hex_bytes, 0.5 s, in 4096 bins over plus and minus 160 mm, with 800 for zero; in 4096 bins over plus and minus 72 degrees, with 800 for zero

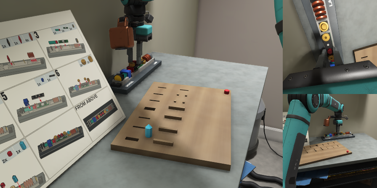R -22 292 966, 0 100 0, 92 0 -39, 21. Camera 358, 0 40 92, 100 -1 0

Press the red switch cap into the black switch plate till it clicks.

7FE803780800800800CF8
